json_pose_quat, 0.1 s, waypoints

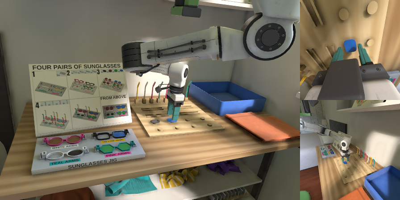R 739 61 49, 0 0 -100, -99 -11 0, 49. Base. Camera -172 419 508, 90 -23 -37, -21 -97 9
{"arm": {"position": [0.739, 0.061, 0.049], "rotation": [0.002, -0.745, 0.667, -0.001], "gripper": 0.049}, "base": [0.000, 0.000, 0.000]}

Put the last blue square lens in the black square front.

{"arm": {"position": [0.738, 0.061, 0.031]}}
